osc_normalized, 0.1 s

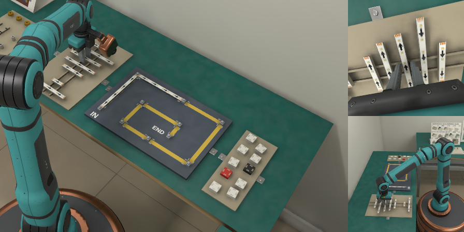R 638 148 22, 0 0 -100, 98 -20 0, 23. Camera -392 -541 1179, 60 18 -78, 36 -93 7

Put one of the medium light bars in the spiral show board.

[-0.003, -0.003, -0.001, 0.000, 0.000, 0.000, 1.00]
